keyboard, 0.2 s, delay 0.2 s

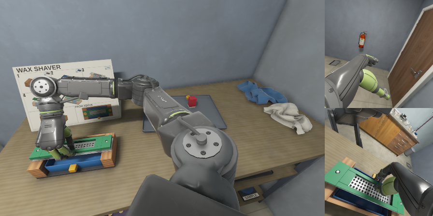R -317 428 280, 1 100 7, 12 6 -99, 5, tips 15 35 124, 24 55 126, 6 56 125, -10 43 56, -22 42 51. L -506 27 -148, -58 52 63, 80 20 57, 96, tips 15 12 123, 21 -106 124, 4 -106 125, -13 -107 122, -28 -104 102. Base. Head -67 40. Camera 520, 0 64 77, 100 0 0

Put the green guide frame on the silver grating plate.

R> f4 x5
